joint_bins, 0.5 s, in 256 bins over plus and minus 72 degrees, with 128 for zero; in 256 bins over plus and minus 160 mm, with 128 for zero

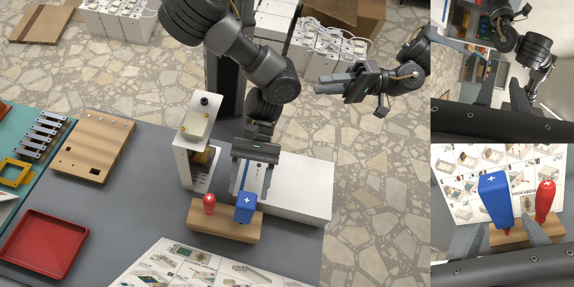R joints 87 -9 -129 72 -72 -51 23, 688 -95 167, 83 -31 -47, -34 -94 0, 66. L joints 69 52 -108 100 13 46 -27, 472 130 260, -6 -100 0, 0 0 100, 26. Torso joints 881. Base. Camera 913 -207 794, -50 8 -86, 14 99 0

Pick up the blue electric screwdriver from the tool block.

121 134 134 112 151 125 97 153 128 128 128 128 128 128 128 60 128 128 128 128
